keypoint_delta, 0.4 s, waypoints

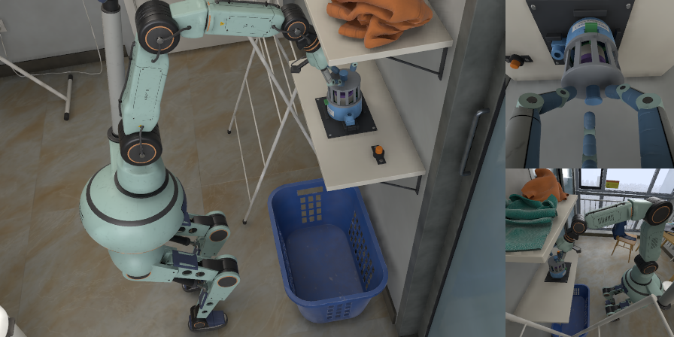R 164 1087 1296, 55 83 12, 28 -32 91, 45, tips 0 -29 146, 28 17 146, -25 14 147. Base. Camera 1245, -7 75 66, 100 9 0

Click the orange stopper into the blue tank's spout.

R493482470503498504500501496t500501500i497498500m500501500 B500500500
